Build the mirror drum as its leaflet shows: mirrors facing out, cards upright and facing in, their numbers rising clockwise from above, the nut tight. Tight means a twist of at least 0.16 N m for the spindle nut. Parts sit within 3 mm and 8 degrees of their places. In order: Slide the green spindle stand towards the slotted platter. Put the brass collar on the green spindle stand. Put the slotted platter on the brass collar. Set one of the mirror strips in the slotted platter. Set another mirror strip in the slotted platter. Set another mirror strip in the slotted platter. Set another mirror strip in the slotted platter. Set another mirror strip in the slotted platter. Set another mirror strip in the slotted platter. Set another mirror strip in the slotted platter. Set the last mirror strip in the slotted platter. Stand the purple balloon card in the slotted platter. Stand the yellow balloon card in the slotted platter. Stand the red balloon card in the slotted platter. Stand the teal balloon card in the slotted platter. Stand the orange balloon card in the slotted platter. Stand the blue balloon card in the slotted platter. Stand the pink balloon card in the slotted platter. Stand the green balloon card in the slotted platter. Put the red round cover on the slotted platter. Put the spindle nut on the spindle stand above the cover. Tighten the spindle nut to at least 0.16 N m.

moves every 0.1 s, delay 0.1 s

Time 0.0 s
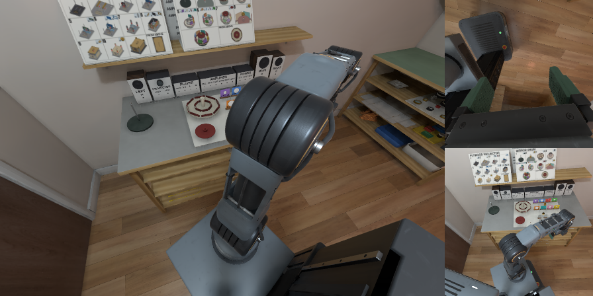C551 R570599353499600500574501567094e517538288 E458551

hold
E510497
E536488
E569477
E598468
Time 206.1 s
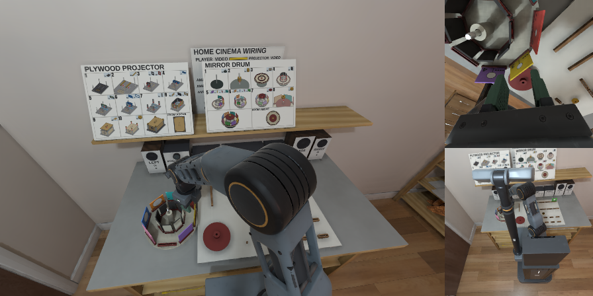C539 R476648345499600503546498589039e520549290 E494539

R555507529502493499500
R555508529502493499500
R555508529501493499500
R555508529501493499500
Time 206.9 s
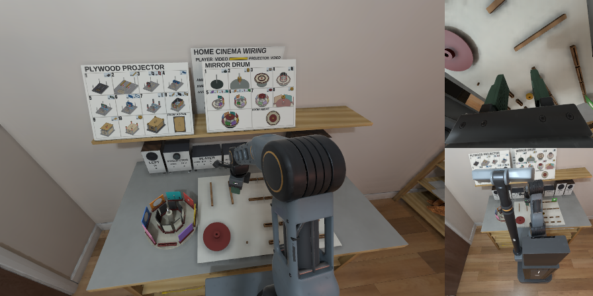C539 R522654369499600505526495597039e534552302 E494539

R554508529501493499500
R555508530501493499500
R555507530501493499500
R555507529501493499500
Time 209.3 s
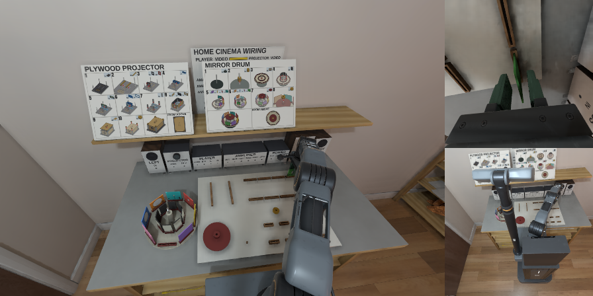C539 R600676411499600505489495599024e569601333 E494539

R499509500497500500500
hold
hold
R500500500500500500480
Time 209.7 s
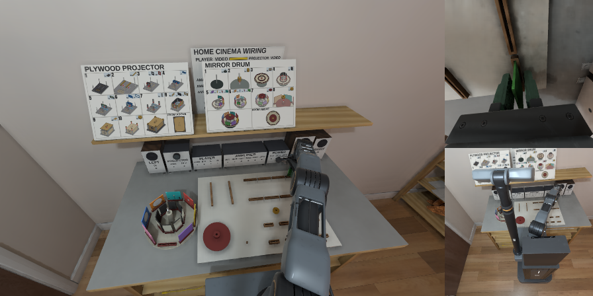C539 R599680411500600500489500599020e568608335 E494539

hold
hold
hold
hold
hold
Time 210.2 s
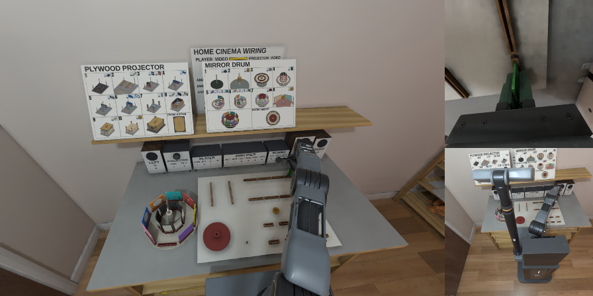C539 R599680411500600500489500599003e568608335 E494539

hold
hold
R500493500
R500485499
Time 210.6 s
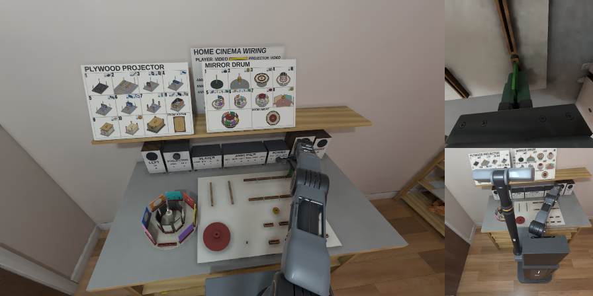C539 R599680411500600500489500599002e568608335 E494539

R501477494
R501473490
R501471489500502500500
R500473489500506500500
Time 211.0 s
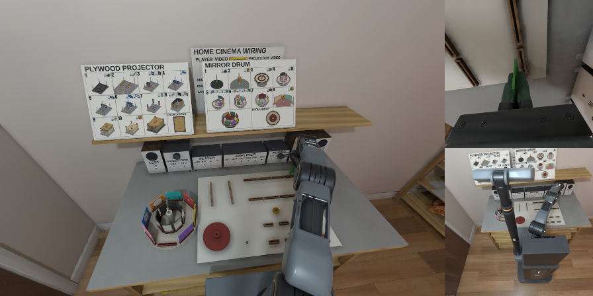C539 R599670408500600500489500599002e568599333 E494539

R495478490500514500500
R487484490500522501500
R472489484499526501500
R460491476499528501500
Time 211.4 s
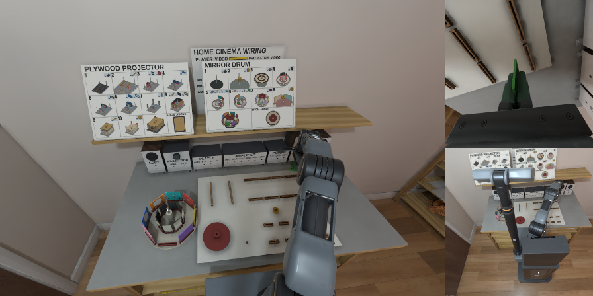C539 R593661402499600500519500598002e564583327 E494539

R452492471500529501500
R449494470500529501500
R449494470499529501500
R448494470499529501500
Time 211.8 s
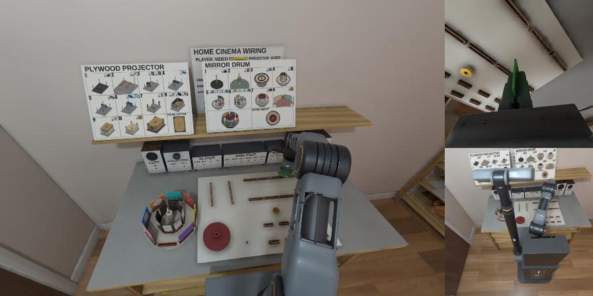C539 R572658389499600500559500581002e554566318 E494539

R449494469499529501500
R449494469499530502500
R449494470499529502500
R448494470499529501500
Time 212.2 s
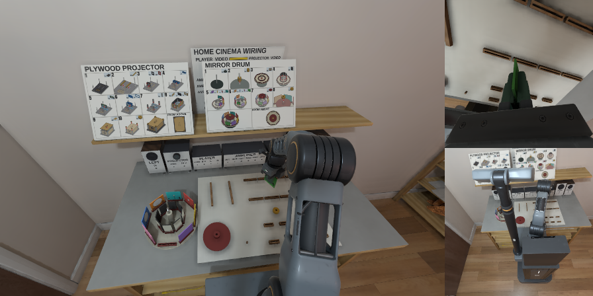C539 R551656376498600500587502548002e544556308 E494539

R447494470499530501500
R448494470499529502500
R449494470499529502500
R448494470498529501500
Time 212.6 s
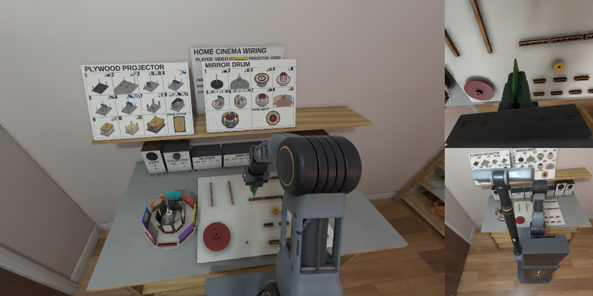C539 R529653363497600500600503507002e536549297 E494539

R448494470498529501500
R448494470499530502500
R448493470499530502500
R447493470498529502500
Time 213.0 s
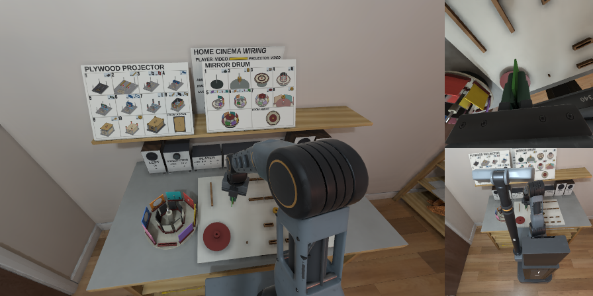C539 R507651350496600500593504463002e530546288 E494539

R448494470498529502500
R448494470498529501500
R447494470498529501500
R447494470498529502500
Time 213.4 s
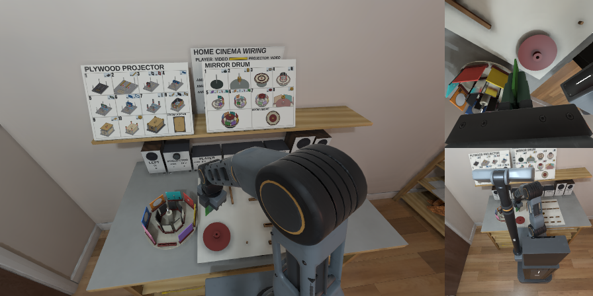C539 R487648338495600500572503431002e527545284 E494539

R448494470498529502500
R447496470498529502500
R448502471497529502500
R451509472497527501500
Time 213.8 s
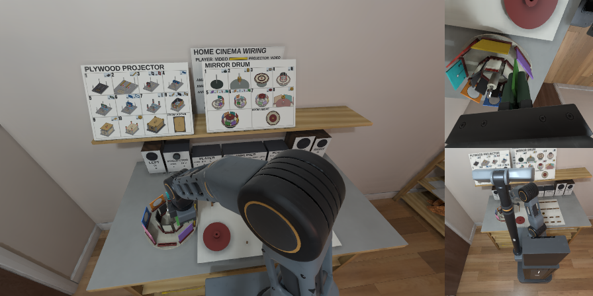C539 R466647325494600500536502407002e521546280 E494539

R460519478498522501500
R470527484499516501500
R483526491499509501500
R492520497500504501500
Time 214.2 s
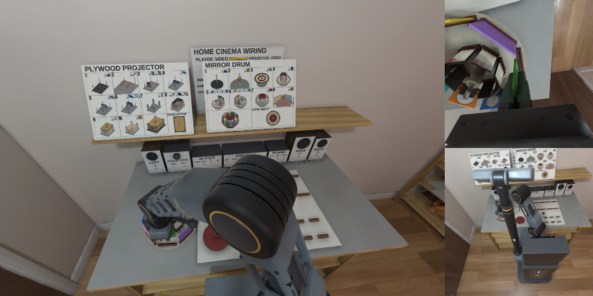C539 R451657316494600499507500400002e508550283 E494539

R497511500
R499504500
hold
hold
R499508500
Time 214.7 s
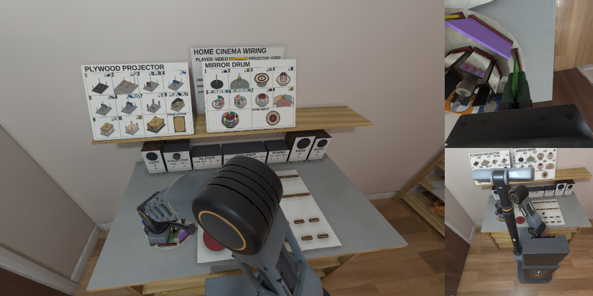C539 R450660316493600500505500400002e506552283 E494539

R499515500
R499514500
R500508500
R500504500
